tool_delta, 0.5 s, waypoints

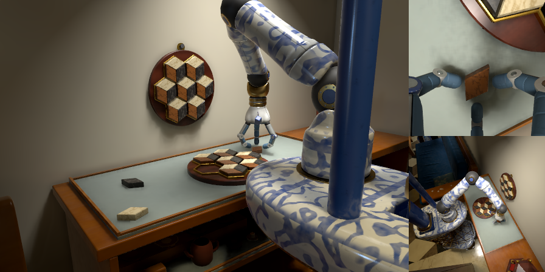R 178 345 1150, -1 100 0, -80 0 61, 47, tips 0 -32 133, 27 16 132, -27 16 133. Base. Camera 374, -1 25 97, 100 3 0

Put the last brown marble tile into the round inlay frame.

R500499516500500501491t500504499i496497500m504497500 B501500500
